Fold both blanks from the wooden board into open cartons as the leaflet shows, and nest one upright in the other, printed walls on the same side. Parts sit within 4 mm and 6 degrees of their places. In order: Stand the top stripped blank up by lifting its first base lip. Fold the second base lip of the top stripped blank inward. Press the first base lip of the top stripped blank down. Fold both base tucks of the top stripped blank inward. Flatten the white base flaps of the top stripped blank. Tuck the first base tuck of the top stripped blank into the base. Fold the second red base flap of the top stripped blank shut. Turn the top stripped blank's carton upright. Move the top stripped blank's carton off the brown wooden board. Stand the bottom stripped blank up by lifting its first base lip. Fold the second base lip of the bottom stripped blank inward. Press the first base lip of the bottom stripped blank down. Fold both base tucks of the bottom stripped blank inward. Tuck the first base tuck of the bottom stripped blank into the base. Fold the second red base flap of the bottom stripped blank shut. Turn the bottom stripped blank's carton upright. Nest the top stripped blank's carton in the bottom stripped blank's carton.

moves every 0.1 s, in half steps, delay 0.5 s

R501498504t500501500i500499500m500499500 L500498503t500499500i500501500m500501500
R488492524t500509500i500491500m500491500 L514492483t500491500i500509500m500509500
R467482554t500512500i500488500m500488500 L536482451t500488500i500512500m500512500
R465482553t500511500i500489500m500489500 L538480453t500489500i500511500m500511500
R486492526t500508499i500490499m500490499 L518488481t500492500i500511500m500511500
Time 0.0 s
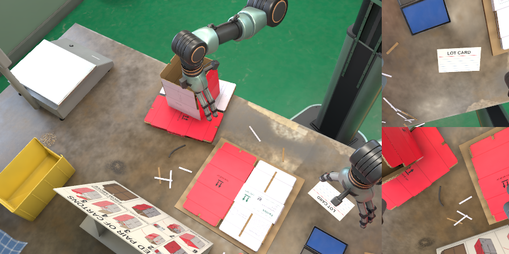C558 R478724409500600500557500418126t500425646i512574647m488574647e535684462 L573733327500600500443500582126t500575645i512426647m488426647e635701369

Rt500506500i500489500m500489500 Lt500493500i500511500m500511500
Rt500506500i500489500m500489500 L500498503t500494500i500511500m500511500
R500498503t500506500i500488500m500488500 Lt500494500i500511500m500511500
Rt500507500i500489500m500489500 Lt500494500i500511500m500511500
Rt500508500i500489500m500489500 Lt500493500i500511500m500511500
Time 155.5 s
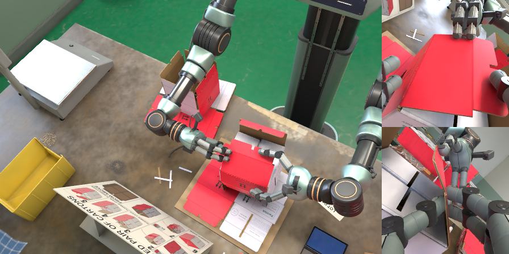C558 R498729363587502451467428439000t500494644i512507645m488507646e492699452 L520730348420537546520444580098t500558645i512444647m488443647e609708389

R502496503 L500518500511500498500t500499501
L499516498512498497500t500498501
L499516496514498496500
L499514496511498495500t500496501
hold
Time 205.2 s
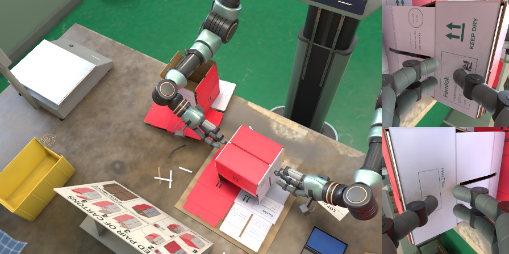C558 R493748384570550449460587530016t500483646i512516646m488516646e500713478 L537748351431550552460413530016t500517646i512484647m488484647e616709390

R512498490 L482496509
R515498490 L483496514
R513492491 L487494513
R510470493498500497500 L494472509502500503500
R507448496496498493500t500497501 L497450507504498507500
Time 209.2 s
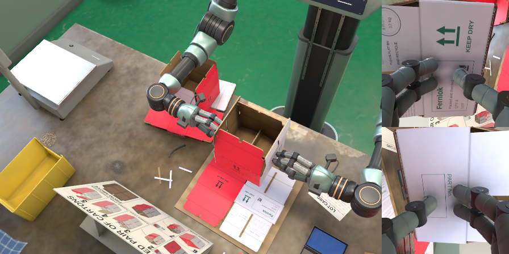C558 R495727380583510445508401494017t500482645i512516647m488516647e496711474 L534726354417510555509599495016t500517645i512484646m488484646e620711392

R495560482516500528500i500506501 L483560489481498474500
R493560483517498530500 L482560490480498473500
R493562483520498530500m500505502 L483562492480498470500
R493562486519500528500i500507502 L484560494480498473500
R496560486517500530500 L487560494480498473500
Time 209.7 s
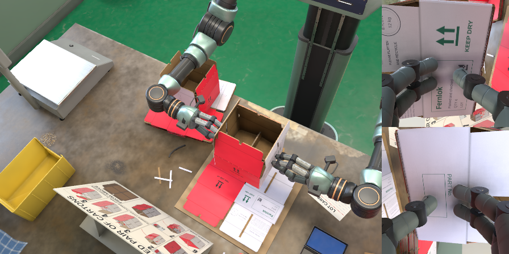C558 R494731379582517446515401491017t500482645i512516647m488516647e495710473 L533731353418517554514598490016t500517645i512484647m488484647e620710391

R498562489517500530500 L488562496480500473500i500493502
R501566494513500523500 L490566499486500478500m500495502
R505566497510500515500 L495566503490500485500
R508554497507500510500 L496554505
R508532497i500506503m500506502 L496532505498500497500
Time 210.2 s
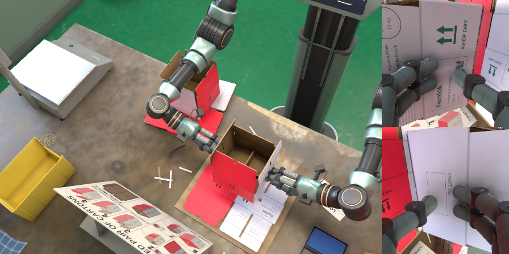C558 R490749375574546451539411476017t500482645i512516646m488516646e495708466 L531749349425546547538589474016t500517645i512484647m488484647e614709390

R509518499 L497518507
R506510498 L497510507i500493501
R498504504i500506502 L504504502
R489498509 L511496495
R476472518 L526472485
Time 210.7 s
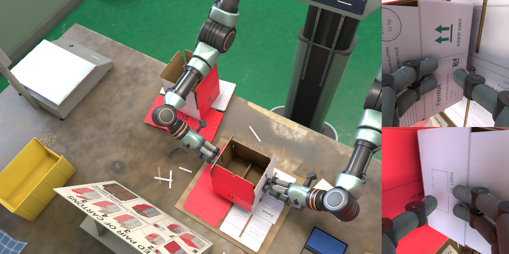C558 R489766374566562457552421468017t500482645i512516646m488516647e496706461 L530766347433561542551579466016t500517645i512484647m488484647e608707389

R466450525i500498499m500497499 L536450479i500502499m500502499
R477460520i500495498m500495498 L527462487i500505499m500504498
Ri500495498 L512486500i500506499m500504498
hold
hold
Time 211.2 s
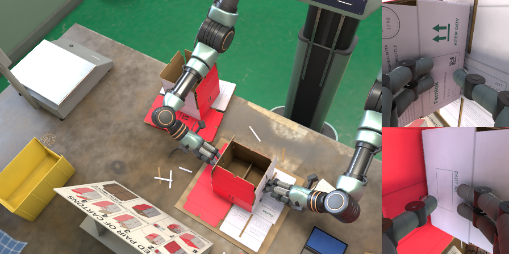C558 R487767375566562457552421468022t500482645i512521649m488521648e495705460 L532767346433561542551579466021t500517645i512478648m488480648e608707388

Lm500501500
hold
R508484504508508495500t500496500i500503500m500504500 L506486501509490496500t500504500i500496500m500497500
R516462506524522482500 L515466497528476489500
R522448507537530473500t500497500m500503500 L513456494541466483500
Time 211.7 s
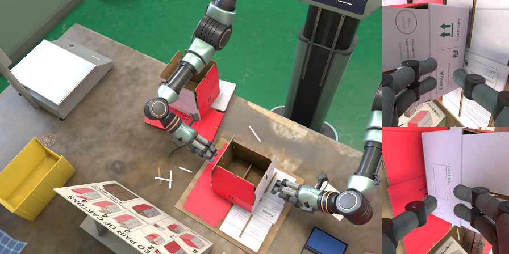C558 R483761378566562457553421468017t500482645i512517647m488516647e493706464 L536761344434562542551579466017t500517645i512484647m488483647e613708388

R520448506542532473500 L498458494546464482500m500498500
R521450503543534474500 L480460494547466481500
R520450501543534474500 L470458494549466480500
R522448505543536471500 L466452496549466480500
R527446504543536471500 L465446497549468480500
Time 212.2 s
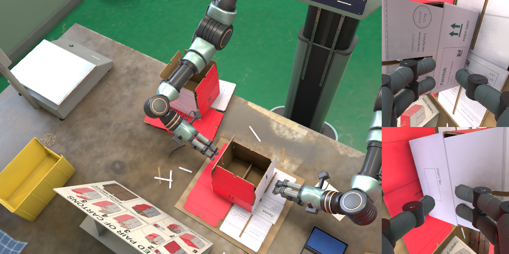C558 R485756378566561457541422453023t500479645i512519647m488519647e494707465 L538757343432560542559579483022t500520645i512481647m488481646e614708388

R533448502543536474500 L463442498548470478500
R539450501541536475500 L463440498550470477500
R546456496541536475500 L459446503550470477500
R553464489544538476500 L455454508548472478500
R560480482542538477500 L446474516548474478500
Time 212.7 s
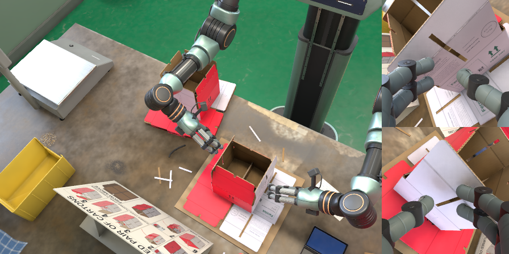C558 R490742379568561460502444417024t500479645i512520647m488520647e497709467 L531745341428553545569561538024t500521645i512480647m488480647e612705385

R567498475540538476500 L433500525548474478500
R557506477531530482500 L444512525537480483500
R527502487515514490500 L474506515516492492500
R506498498 L496500505503498498500
hold
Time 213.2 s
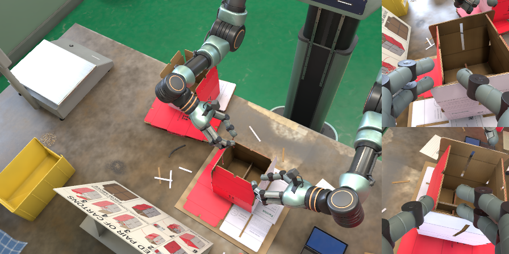C558 R502731377568562461461484409024t500479645i512520647m488520647e504711466 L519731341426547549562519576024t500521645i512480647m488480647e604701382

hold
hold
R504510502 L501508504
R508520502 L498518508498500501500
R510524501 L497522509
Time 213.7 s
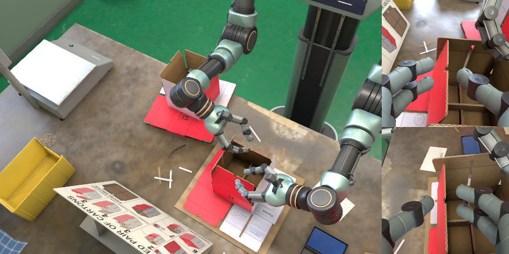C558 R511732373568561460446506416024t500479645i512520647m488520647e514712462 L509733345426544550554495584024t500521645i512480647m488480647e596699382

R508524502 L497522509498500501500
R508524502 L497520509497500502500
R507520500 L497520509
R506512501 L498512508
hold
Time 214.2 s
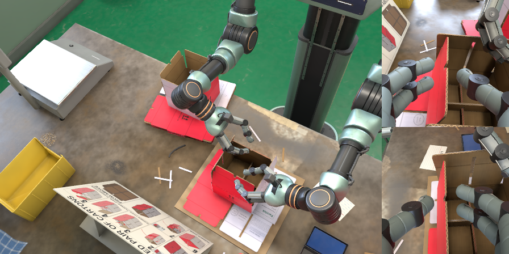C558 R512735373568561460446506416024t500479645i512520647m488520647e515712462 L509735346425544550554496584024t500521645i512480647m488480647e596699383

hold
hold
Rt500505500i500494500m500495500 Lt500495500i500506500m500505500
hold
Rt500505500i500494500m500495500 Lt500495500m500505500
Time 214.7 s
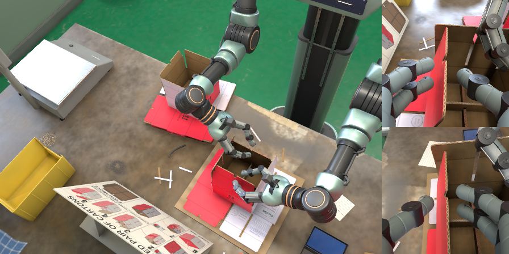C558 R514740373568561460446506416024t500479645i512520647m488520647e516713463 L508740347425544549554498584024t500521645i512480647m488480647e596699383

Rt500505500i500494500m500495500 Lt500495500i500506500m500505500
Rt500505500i500494500m500495500 Lt500495500i500506500m500505500
Rt500505500i500494500m500495500 Lt500495500i500506500m500505500
Rt500505500i500494499m500495500 Lt500495500i500506500m500505500
Rt500505500i500494499m500495500 Lt500495500i500506500m500505500
Rt500500499i500499499m500495500 Lt500499500i500502500m500501500
Rt500506497i500494497m500496498 Lt500489494i500509495m500511495
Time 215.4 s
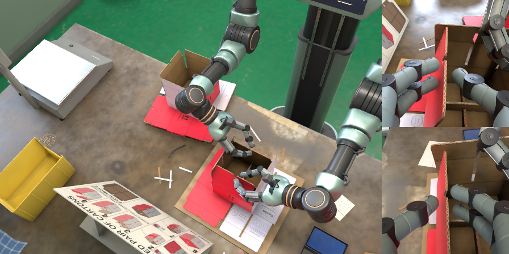C558 R514740373568561460446506416012t500485645i512513647m488514647e517713463 L508740347425544549554498584012t500515645i512486647m488485647e596699384

Rt500519490i500485492m500488493 Lt500477486i500517490m500520489
Rt500529482i500476487m500480488 Lt500469479i500523485m500526485
Rt500531479i500474485m500479487 Lt500471480
Rt500529480 Li500523487m500524487
Rt500529481
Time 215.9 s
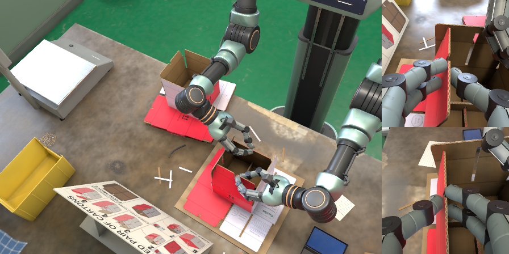C558 R514740373568561460446506416001t500489646i512508647m488507647e516713463 L508740347425544549554498584001t500510646i512494647m488489648e596699384

Rm500479488
hold
R504492514 L505490516
R513478537 L513478537
R523474557497500502500 L516474549502502499500
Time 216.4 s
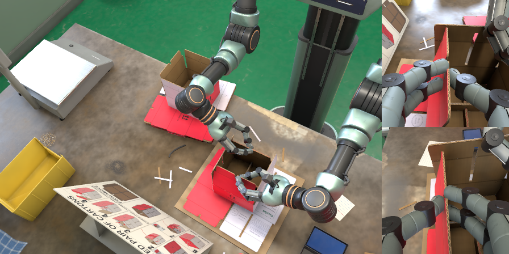C558 R514740373568561460446506416000t500493644i512507646m488505645e517713463 L508740347425544549554498584000t500507644i512496645m488492645e596699384

R529480570492500505500 L514478546505502497500
R533490572490500507500 L510488537507500496500
R531496568490500507500 L505494530508500495500
R532498567490500507500 L504498528508502495500
R532500567490498507500 L507500529508502495500
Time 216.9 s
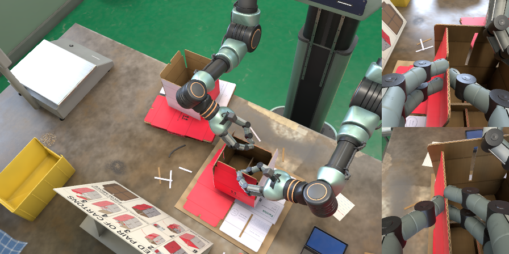C558 R515738377568561460446505416000t500493644i512507646m488505645e518714466 L509738352425544549554498584000t500507644i512495645m488492645e598703388

R534502571490498507500 L509502532508502495500
R536504570490498507500i500475486m500478487 L512502533507500496500
R536504570490500507500 L512504533507500496500
R537504567490500507500 L512504533507502496500
R537508567490498507500 L514506532508502495500
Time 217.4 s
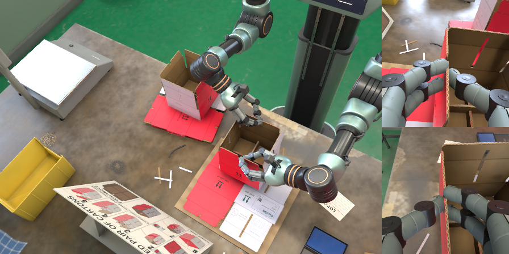C558 R524736396563562453445493417000t500493644i512506646m488505645e530719485 L511736361427544553554489584000t500507644i512495646m488493645e600708395

R537510567488498508500 L514508529512500492500
R538508566490498507500 L520508537510500493500
R537504560 L530502552
R532500553502500499500 L536500562497502502500
R527498545507500496500 L541498566493502504500
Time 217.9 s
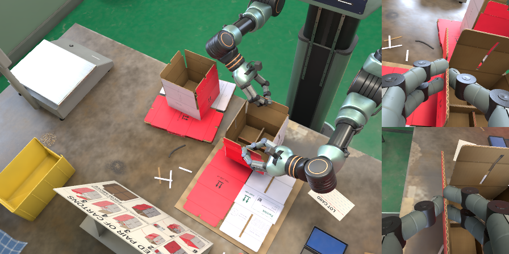C558 R533737415559561447446481418000t500493644i512506646m488505645e543716507 L514737370429543556554481582000t500507644i512495646m488493645e601711402

R524498537510500493500 L543498565492502505500
R521500532510500493500 L541498562490502507500
R515506523512500492500 L537506557488502508500
R509518513512498492500 L534518552488500508500
R504522507508498495500 L524522537492500505500
